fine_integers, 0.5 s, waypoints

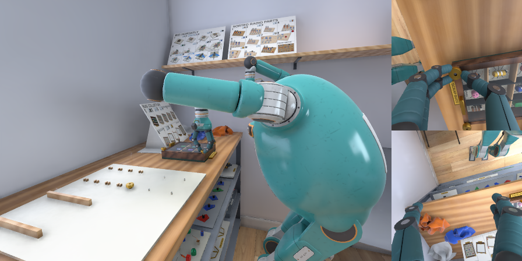R 291 -359 246, 0 0 -100, 0 100 0, 126, tips 0 -75 146, 12 74 147, -12 74 147. L 376 78 60, 0 0 -100, 100 -3 0, 14, tips 0 16 144, 12 -17 146, -12 -15 146. Base. Camera -43 822 299, 51 -84 -17, -86 -52 -3
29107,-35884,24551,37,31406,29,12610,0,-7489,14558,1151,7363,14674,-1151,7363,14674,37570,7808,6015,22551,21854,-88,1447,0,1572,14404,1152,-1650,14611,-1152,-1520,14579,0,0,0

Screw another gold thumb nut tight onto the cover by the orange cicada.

29109,-35832,24538,39,31411,20,12610,0,-7487,14559,1151,7360,14675,-1152,7360,14675,37404,7780,6089,30625,6851,-23,48,0,-1230,12902,1152,764,13480,-1151,748,13576,-8,8,0
